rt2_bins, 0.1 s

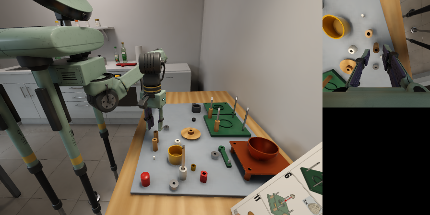R 481 -118 98, 0 0 -100, -92 39 0, 34. Base. Camera 551 -617 429, -7 89 -45, 100 6 -4

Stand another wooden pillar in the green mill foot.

0 128 128 120 128 128 128 183 128 128 128
